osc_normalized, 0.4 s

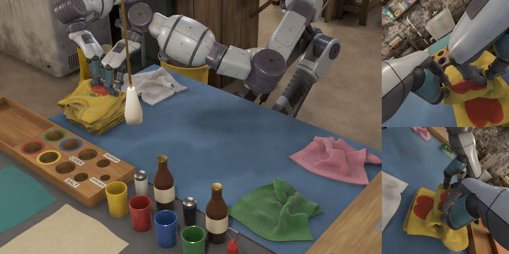R 925 -3 916, 9 4 -100, 5 100 5, 0, tips 24 51 151, 30 71 155, 6 68 154. L 913 107 920, 10 3 -99, -94 -31 -11, 1, tips 19 -47 152, 31 -67 154, 6 -70 154. Base. Camera 1669 1528 1805, -50 -67 -55, -79 61 -3

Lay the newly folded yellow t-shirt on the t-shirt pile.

[-0.065, -0.019, -0.059, -0.014, 0.025, -0.001, 1.00, 0.000, 0.000, 0.000, 0.000, 0.000, 0.000, 0.000, 0.000, 0.000, -0.058, -0.021, -0.062, -0.007, 0.020, 0.002, 1.00, 0.000, 0.000, 0.000, 0.000, 0.000, 0.000, 0.000, 0.000, 0.000, 0.000, 0.000, 0.000]
